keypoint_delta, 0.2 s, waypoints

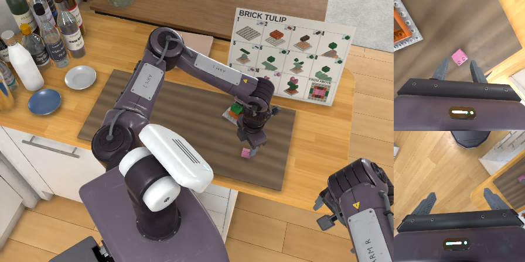R 323 853 287, 0 100 0, -56 0 83, 110. L 176 1108 651, 0 100 -1, 43 -1 -91, 50. Base. Camera 1176, 0 84 54, 100 0 0

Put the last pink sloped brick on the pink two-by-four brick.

R500500500500500500500500500 L500506500533500532467499468 B500500500
